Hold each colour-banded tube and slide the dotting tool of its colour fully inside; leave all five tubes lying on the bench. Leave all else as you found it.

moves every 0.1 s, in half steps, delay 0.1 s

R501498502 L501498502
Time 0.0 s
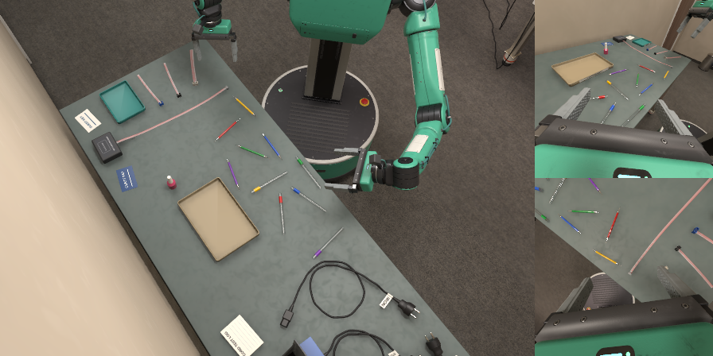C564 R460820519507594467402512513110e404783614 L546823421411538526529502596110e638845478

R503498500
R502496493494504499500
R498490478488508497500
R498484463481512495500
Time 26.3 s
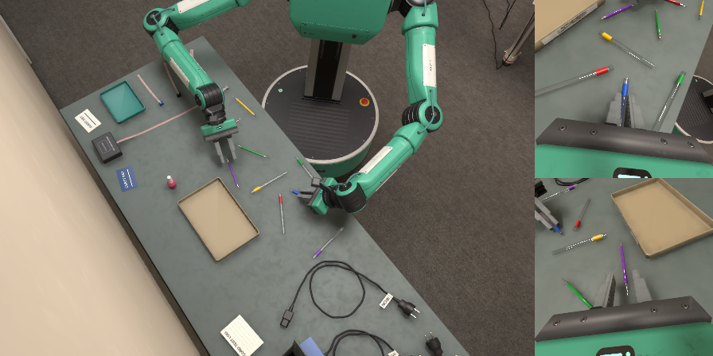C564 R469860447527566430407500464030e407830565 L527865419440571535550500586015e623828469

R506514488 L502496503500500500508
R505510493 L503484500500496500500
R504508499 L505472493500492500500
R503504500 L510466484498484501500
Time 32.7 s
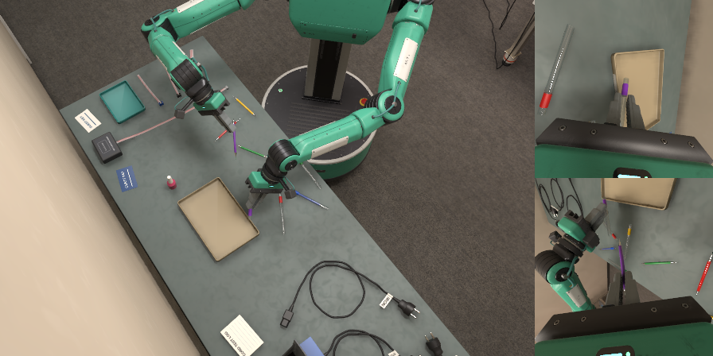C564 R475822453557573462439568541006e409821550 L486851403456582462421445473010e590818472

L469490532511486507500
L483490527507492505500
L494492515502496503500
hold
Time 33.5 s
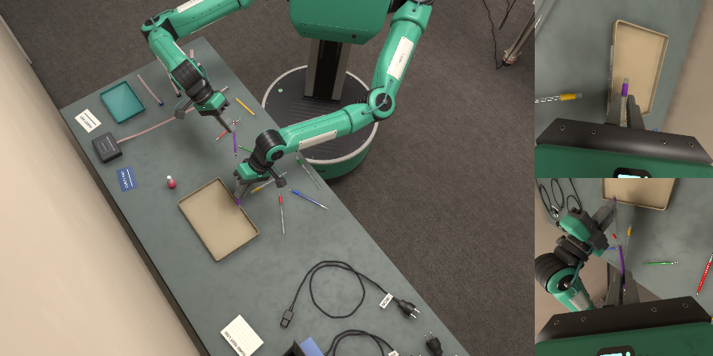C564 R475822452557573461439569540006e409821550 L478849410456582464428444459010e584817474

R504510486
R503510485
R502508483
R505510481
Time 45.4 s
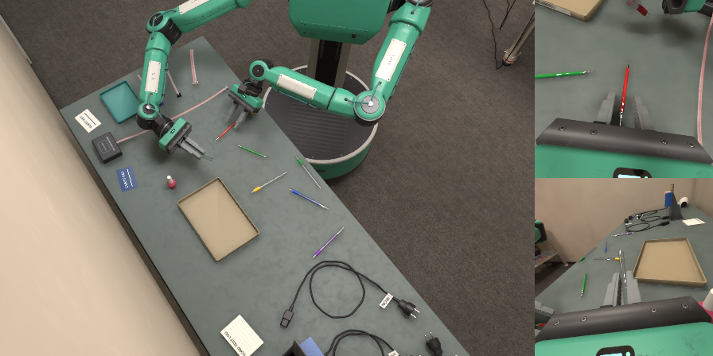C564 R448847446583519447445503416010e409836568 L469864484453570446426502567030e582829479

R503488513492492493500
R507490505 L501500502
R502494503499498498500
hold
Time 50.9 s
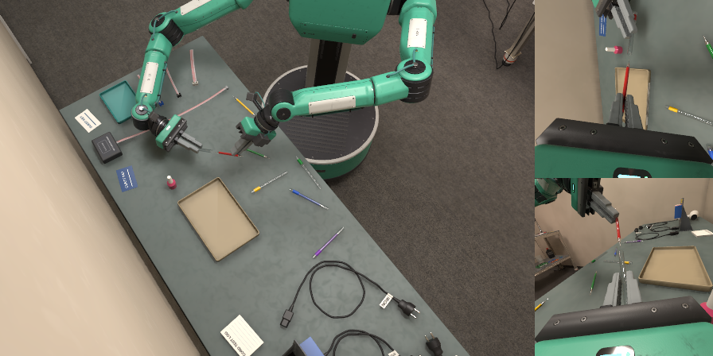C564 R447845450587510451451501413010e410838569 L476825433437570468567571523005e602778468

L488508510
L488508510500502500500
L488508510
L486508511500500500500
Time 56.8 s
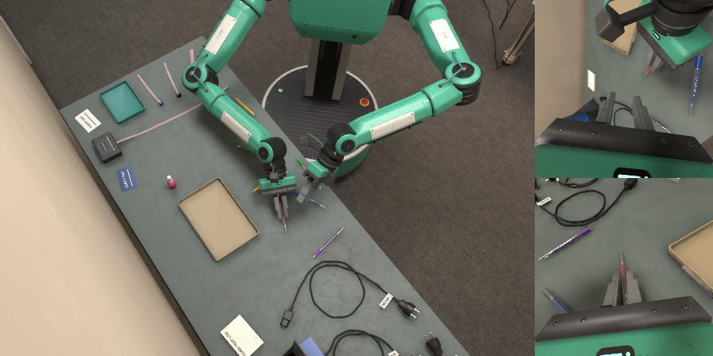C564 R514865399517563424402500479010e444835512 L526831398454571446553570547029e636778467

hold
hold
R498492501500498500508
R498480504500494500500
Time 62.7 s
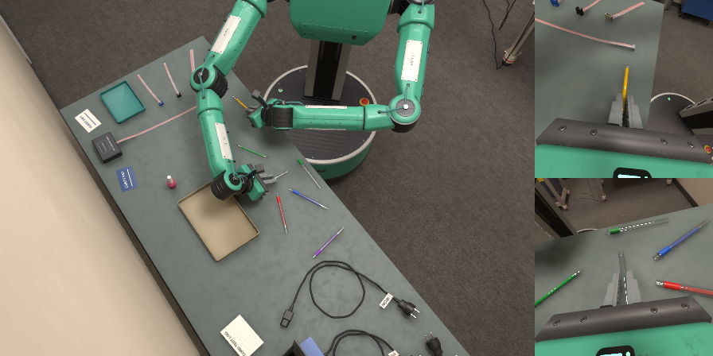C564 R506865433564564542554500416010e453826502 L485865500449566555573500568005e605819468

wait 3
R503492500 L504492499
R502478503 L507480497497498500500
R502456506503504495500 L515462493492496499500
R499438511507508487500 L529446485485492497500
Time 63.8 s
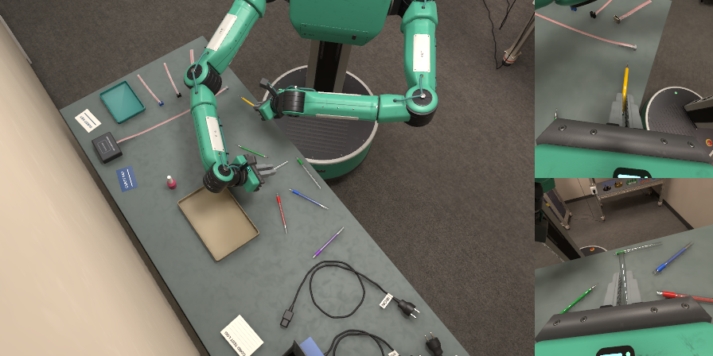C564 R506849435575552540548499412010e447825505 L493851494447575539566508574005e615801465

R502446522515514470500 L557442459471482492500
R502448522515514470500 L557444459471482492500e545404515
R506454521514514473500 L557448459471482492500
R509458521511512476500 L556450461471482492500
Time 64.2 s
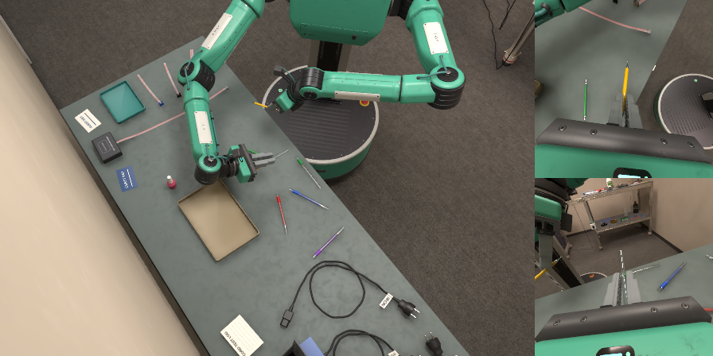C564 R506836440590527535536500407010e440832513 L507837483447584510555525580005e628774467

R512464518509510480500 L557450459471482492500
R517472515507506487500 L556450458470480491500
R516480510 L556452458470480491500
R509490505500502497500 L554454459471482492500
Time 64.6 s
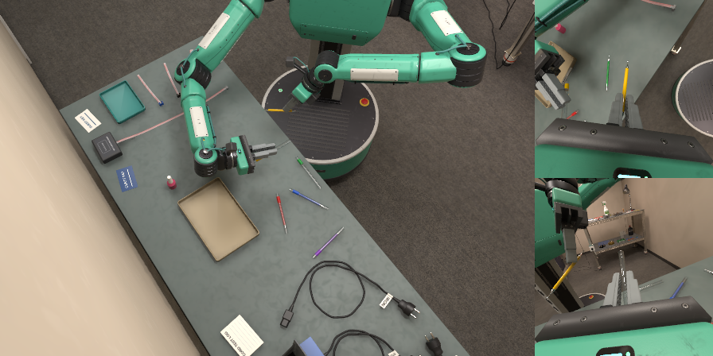C564 R508830443594514530530501405010e438835517 L517827474452586487546538580005e635762472

L553456458471482492500e525448528
R501500502 L555458456471480492500e521450529
L553458458471480492500e520458528
L550460457471482492500e516464526
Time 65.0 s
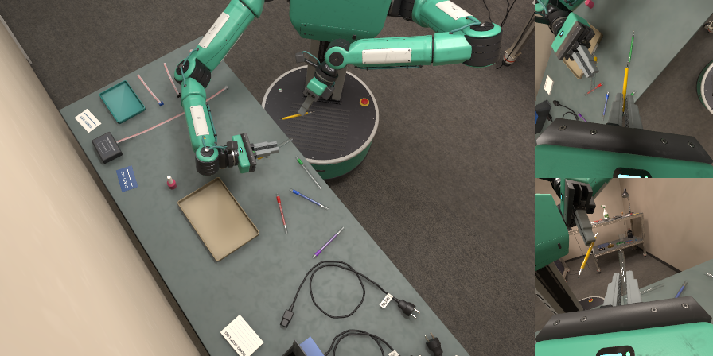C564 R509829443595513529530501404010e437836517 L529818464460583461537553576005e641750478

L544462459473484491500
L538468464477484493500
L528478470481486495500
L514490476485490497500
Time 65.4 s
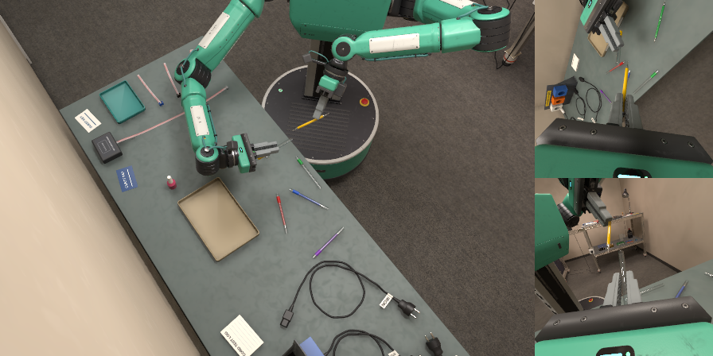C564 R509829443595513530530501404010e437836517 L539809454471574439530567567005e644742484

L503496488
hold
L501498502
hold
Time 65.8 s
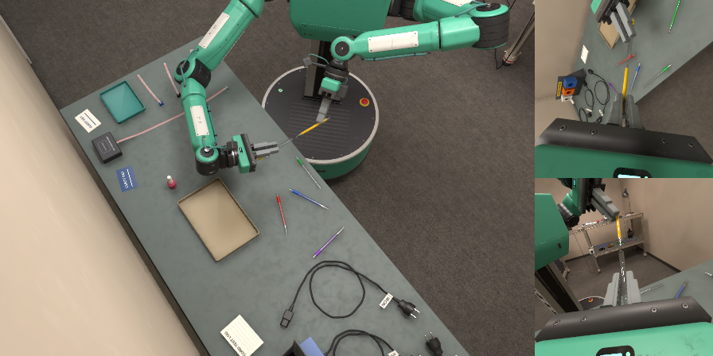C564 R509829443595513530530501404010e437836517 L540808452474571435529570565005e643741484

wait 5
L494502502499500498500
L488504502
L486506498
L486508498
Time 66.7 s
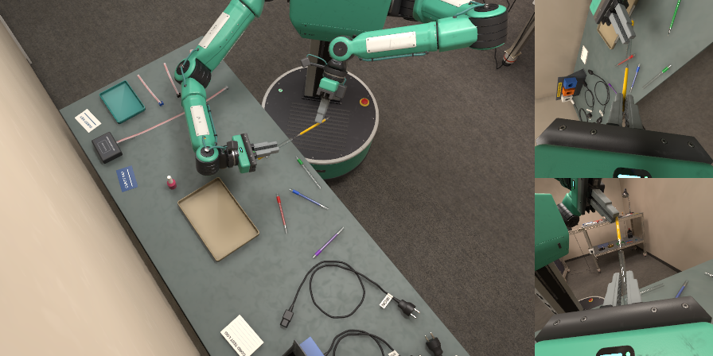C564 R509829443595513530530501404010e437836517 L538809452474571434530570564005e640742483

L485510497
L485510497
L482512497
L478514495
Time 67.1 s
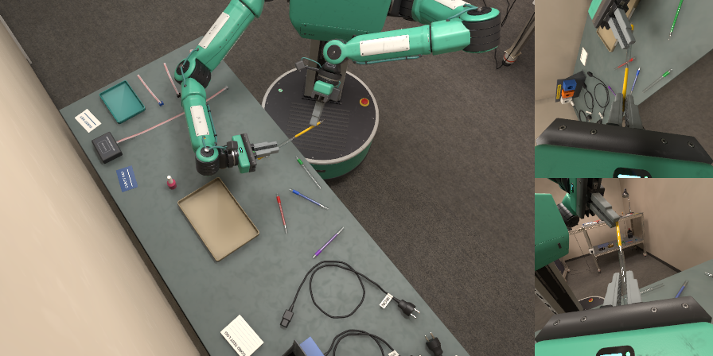C564 R509829443595513530530501404010e437836517 L535811451474571434530570564005e637743482

L474518493
L470520491e460512488
L467522491
L468520492
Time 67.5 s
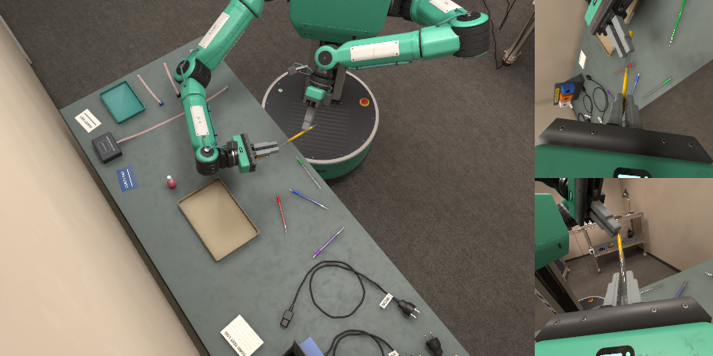C564 R509829443595513530530501404010e437836517 L529816449474571434530570564005e630745480

L475516494
L482512497
L492506499
hold
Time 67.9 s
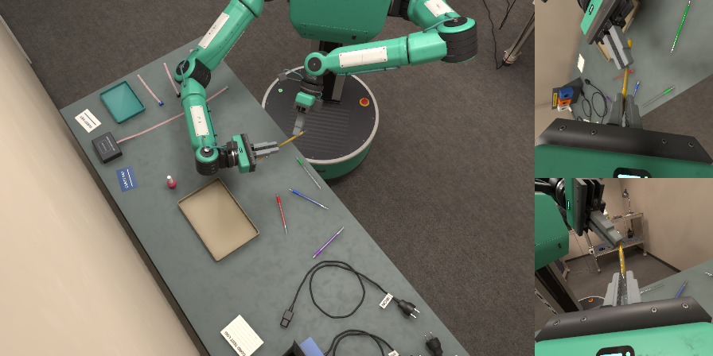C564 R509829443595513530530501404010e437836517 L522820447474571434530570564005e624748478

hold
hold
hold
L501498502500500500510
hold
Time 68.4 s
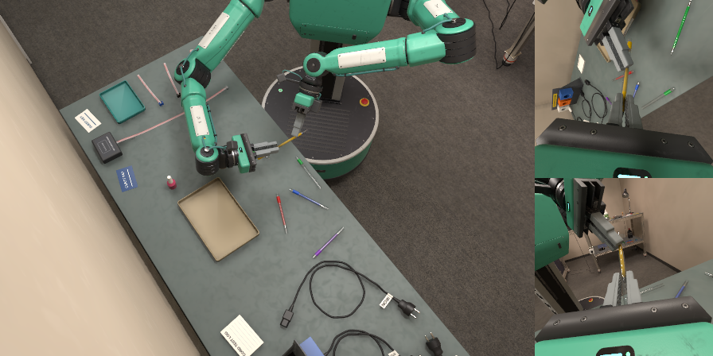C564 R509829443595513530530501404010e437836517 L522820447474571434530571564005e623748478

hold
hold
L504496505
L506490511
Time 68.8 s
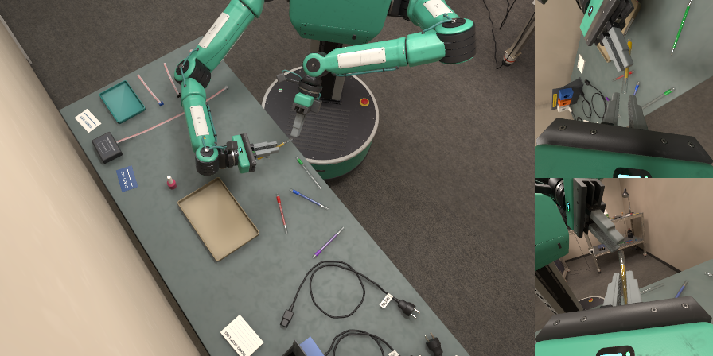C564 R509829443595513530530501404010e437836517 L522820447474571434530570564015e623748478

L508480519
L512470528
R502502499498498504500 L511470532504502502514
R498512494496494511500 L501486530513504507500
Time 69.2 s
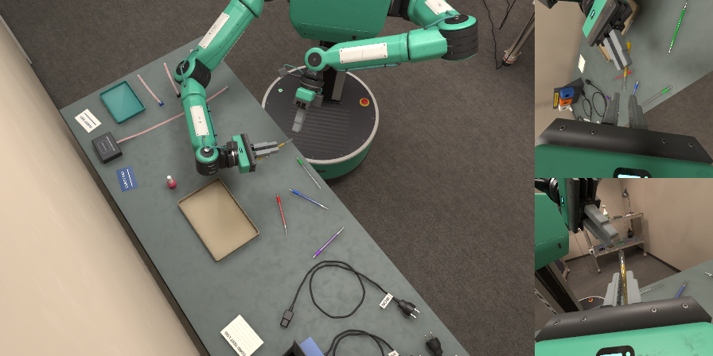C564 R509829443595513530530501404010e437836517 L523817450474571434530571564015e625745479

R497524487491490517500 L491506520522506511500
R495534481489488524500 L483522511527508514500e521536481
R495542478487486528500 L479530506530510515500e520546477
R494544479486486527500 L478534505530512515500e517554473
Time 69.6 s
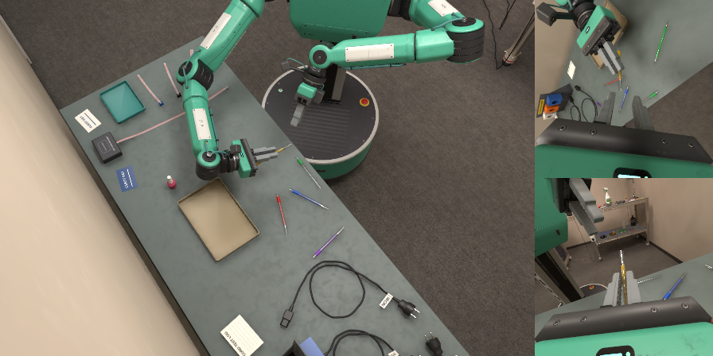C564 R507835440590526535536500407010e441832512 L521817455466578447528562573029e629749477

R492546481486486527500 L477536503530512515500
R492550481487488528500 L476536502530510515500
R492550481488488527500 L474538503530510515500
R493550482489488524500 L474542500531510516500
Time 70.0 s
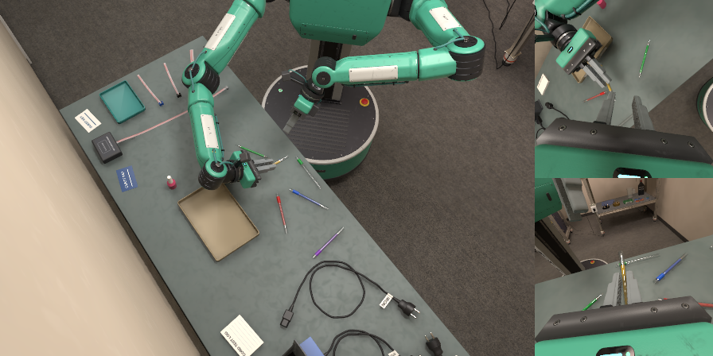C564 R505845435579547540546499411010e447826505 L516826455455583469529547583029e632761472

R494550487489490519500 L474542500529510518500
R497550490491492517500 L474544500528510516500
R497546493493494513500 L472544500530512515500
R499536496496496508500 L473546498530512515500
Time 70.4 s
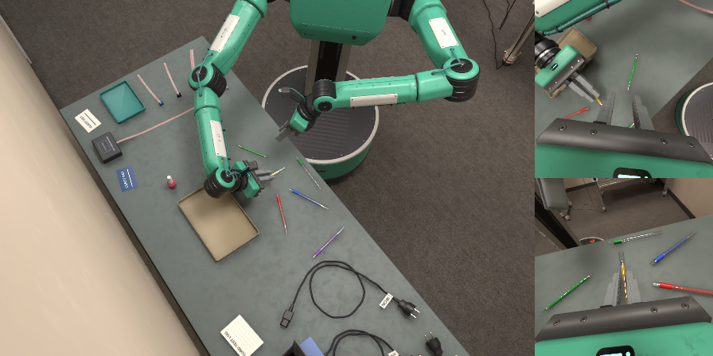C564 R504858431566562542553500415010e454823501 L509837455442582495532528591029e632782466

R499528498498498504500 L473550498530510515500
R500518500 L470552498528510516500
R502510503498500501500 L470554498528510516500
L473556498526508513500
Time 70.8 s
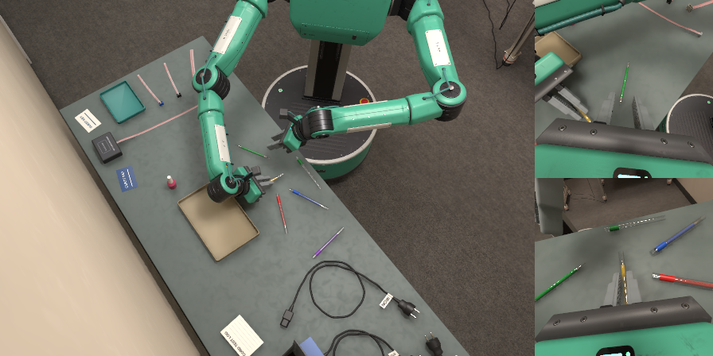C564 R503864430564564542554501416010e455824500 L503847455435575515537513592029e630798465

L476552502522506511500
L481542502513504507500
L490526503507502505500
L497508502
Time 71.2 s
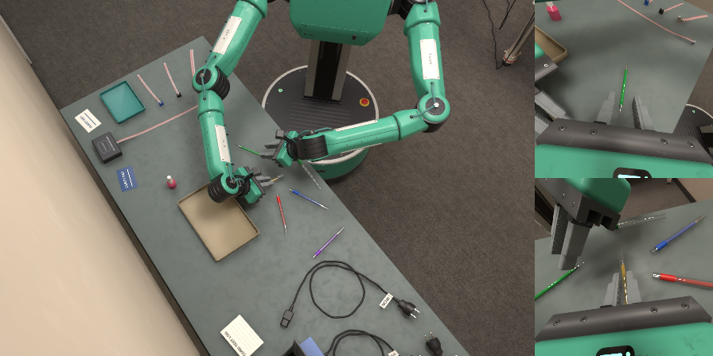C564 R503865430564565542554501416010e455825500 L497859455431566531541500591029e624815466

L501500502
hold
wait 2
R501498502
L501496502
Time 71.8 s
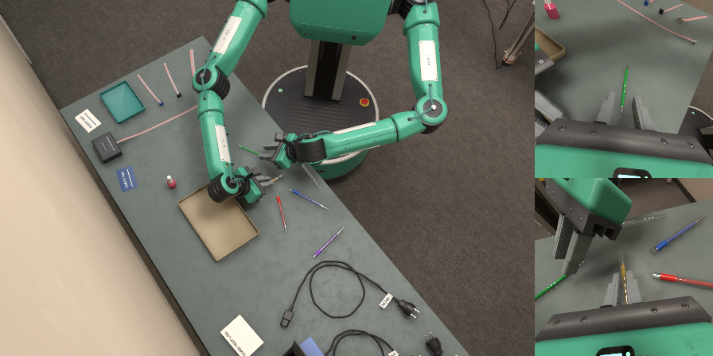C564 R503865430564565542554501416010e455825500 L497860455431565532541500591029e624817466

hold
hold
hold
R502498503500500500512 L494506505500502500500
L486516508
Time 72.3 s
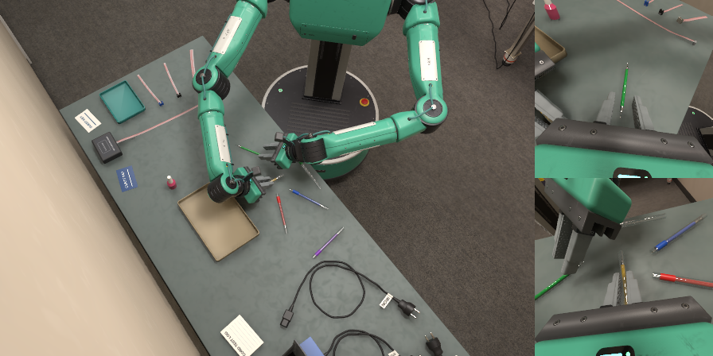C564 R503865430564565542554501416010e455825500 L497860455431565531541500591029e624817466

L485520510
L491516507
L495512507
L498508504
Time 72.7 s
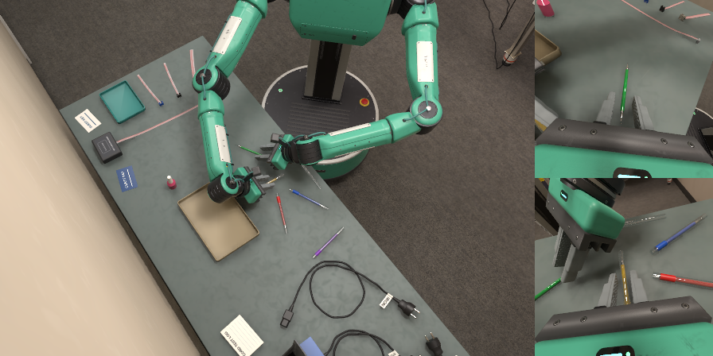C564 R503865430564565542554501416022e455825500 L493864456431565532542500591029e620819467

L500504503
L501502502
Le493494498
L501500502499500498470
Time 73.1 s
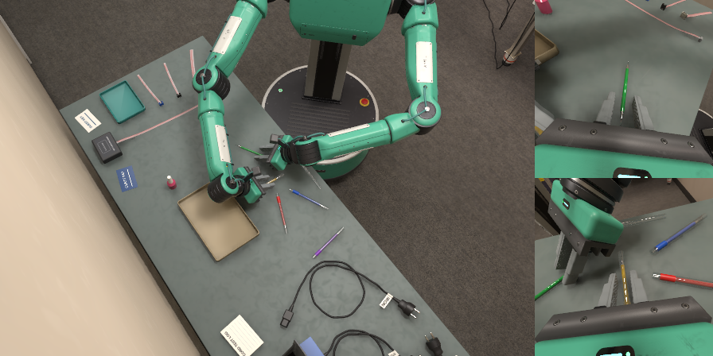C564 R503865430564565542554501416022e455825500 L493865457431565532542500591029e620819467

hold
L502500499500500500500
hold
L501500502
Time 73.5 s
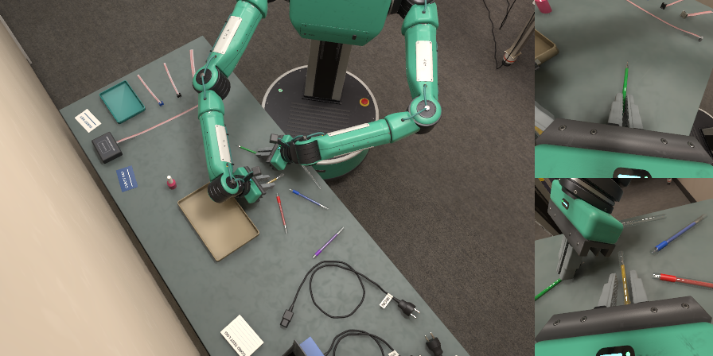C564 R503865430564565542554501416022e455825500 L493865456431565532542500591005e620818466

hold
L503492500
L506478501497500500500
R502492503498502501500 L517460496490504500500
R504480505498506501500 L531448491480508501500
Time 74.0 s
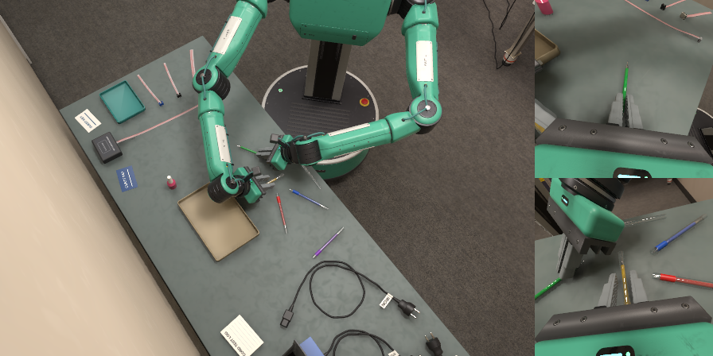C564 R503865430564565542554501416022e455825500 L494863456431565532542500591005e620817466

R509470505501512502500 L544444485474510500500
R516468508501520502500 L552444482470512501500
R522472511500528503500 L556448481468514502500
R523476513500534503500 L556452481467514501500
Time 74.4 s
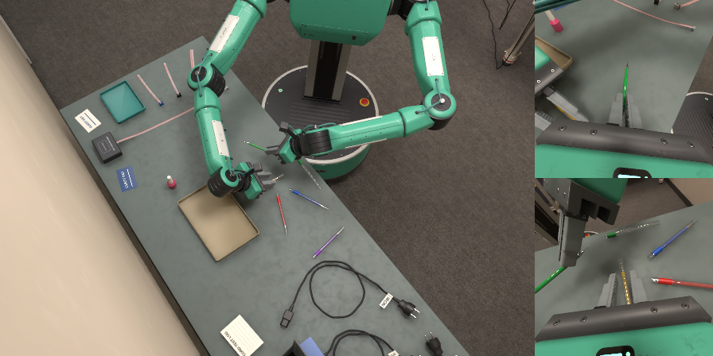C564 R505860431567565536546502411022e450825503 L502852452433570524549517586005e629808465

R523478513500536500500e452506536 L558456479467514501500
R524482511500536500500e458506534 L558460479467512501500
R526486513501536502500 L557462478466512502500
R526488513500536503500 L557462478467514501500
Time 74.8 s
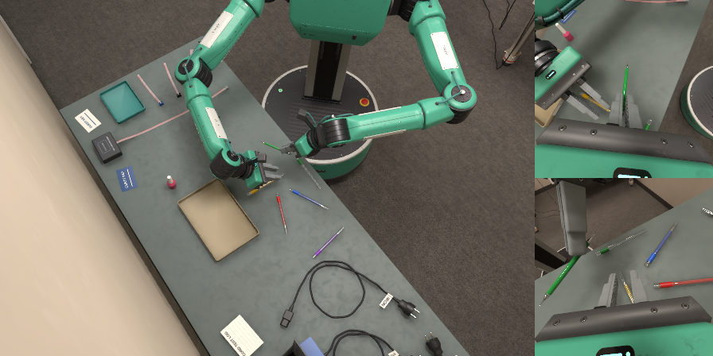C564 R510856433572567518522502402022e439826511 L515843447434574513556538573005e641800466

R524490511500536503500 L558462479467514501500
R524492511501536502500 L556464481467512501500
R524494511500536500500 L557466478467512501500
R524494511498536501500 L557468478467514501500e548482518
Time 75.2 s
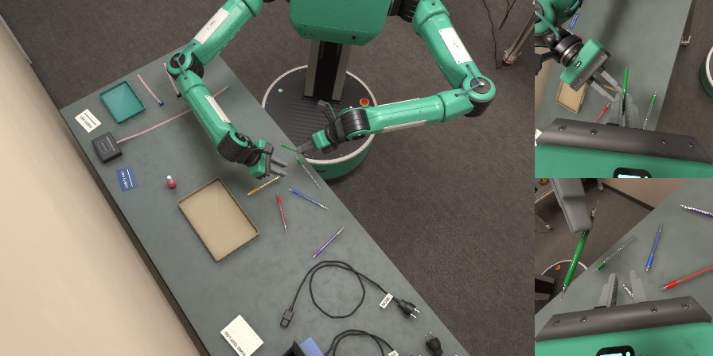C564 R516854436573568498494503400022e432827518 L527835442434575500563555555005e653795469

R523496513500536503500 L557470478464514500500e549488520
R524496511501536502500 L557468478466512499500e547492521
R526498513501538502500 L555470479470512501500e546494522
R526500513500538503500 L549476481473512501500e539502520
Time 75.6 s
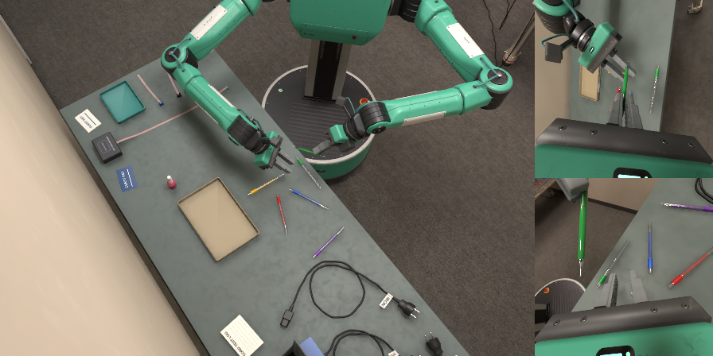C564 R521853438568570478467503406022e427826523 L539828437433573488567567533005e664792473

R523498510500536503500 L537480486477508500500
R524502511501536502500 L525486490483506501500
R524506511501536502500 L515490493490504500500
R524506511500536503500
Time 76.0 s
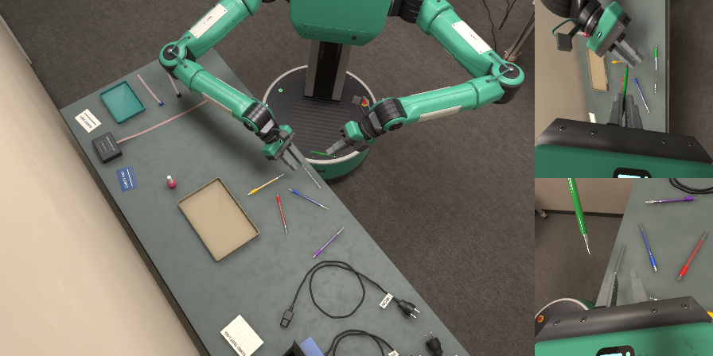C564 R526854440558571461442502419022e426825524 L547824433431570481568571516005e672792477

R523510510500534503500
R522512508500534503500
R521516507500528500500
R515522503500520500500e521516488
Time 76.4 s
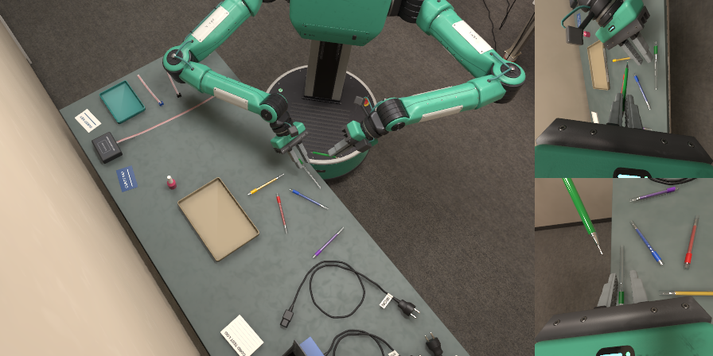C564 R531856441544572447423501436022e429827521 L548824432431570480568572515005e673792478

R508518501500512500500
R504508502
hold
hold
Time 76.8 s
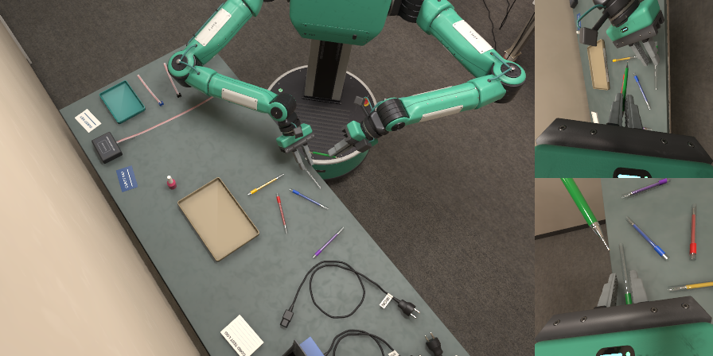C564 R534860442539572443417501445022e432830519 L548824432431570480568572515005e673792478

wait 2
R498498501 L500498503
hold
R498498501
hold
L500498503
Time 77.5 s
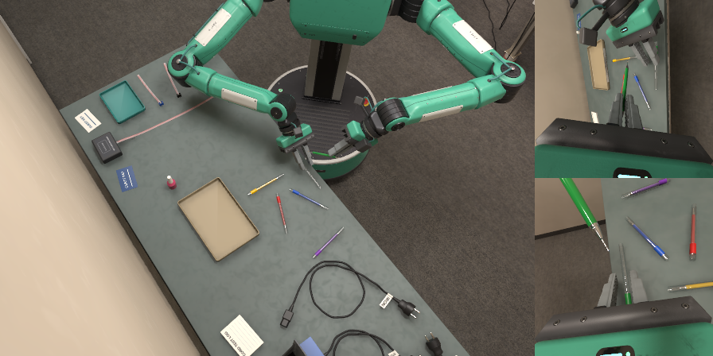C564 R533860441539572443417501445022e432830519 L548824433431570480568572515005e673792478

hold
R503502495
R510510484
R517516479501500502500
R515518480
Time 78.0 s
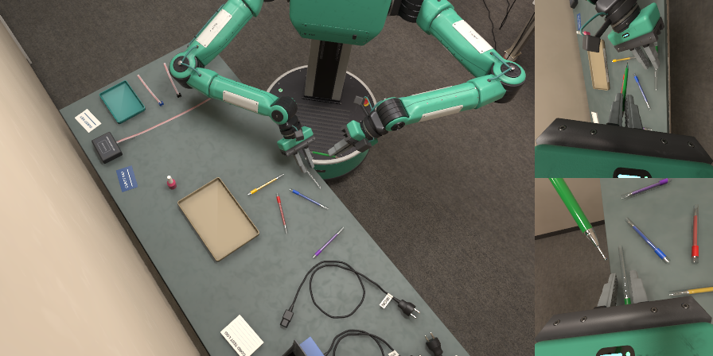C564 R535862439539572443417501444022e433831518 L548824433431570480568572515005e673792478

R510514484
R507512492
R503506498
R501504502
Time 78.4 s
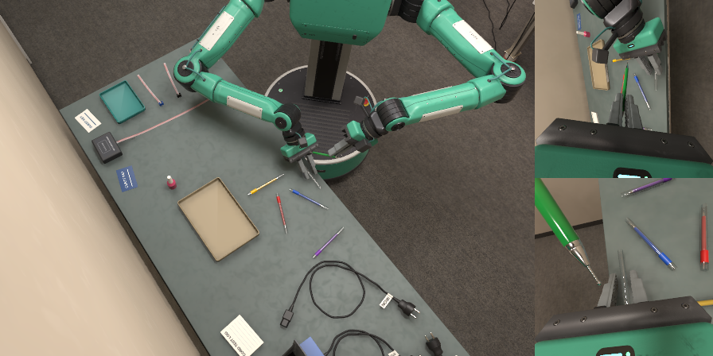C564 R537865436538573443417501445022e437832516 L548824433431570480568572515005e673792478

hold
hold
R500500503500502500486
hold
